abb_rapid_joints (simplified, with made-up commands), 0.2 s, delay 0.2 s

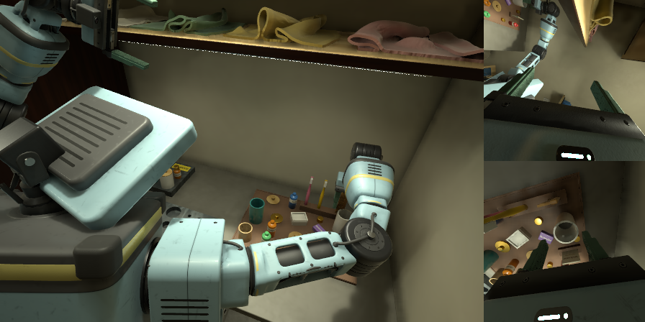R joints 95 82 -58 67 82 -100 4, 413 -693 129, -1 -1 -100, -35 -94 1, 67. L joints 143 2 -44 67 -55 72 -102, 355 -129 647, -22 -92 -32, -4 -31 95, 110. Torso joints 416. Base. Camera -203 -317 734, 82 -2 -57, 0 -100 3
T_ROB_R: MoveAbsJ [94.9,82.2,-57.7,67.4,82.1,-100.3,4.3], v10, fine, tool0;
T_ROB_R: g_MoveTo 66.7;
T_ROB_L: MoveAbsJ [142.6,2.3,-44.2,66.6,-55.1,71.8,-101.7], v10, fine, tool0;
T_ROB_L: g_MoveTo 110.0;
Set_torso [416.4];
Set_base [0.0,0.0,0.0];

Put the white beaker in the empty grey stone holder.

T_ROB_R: MoveAbsJ [92.5,82.6,-58.3,66.4,83.7,-96.5,3.8], v80, fine, tool0;
Set_base [-0.1,0.2,0.0];
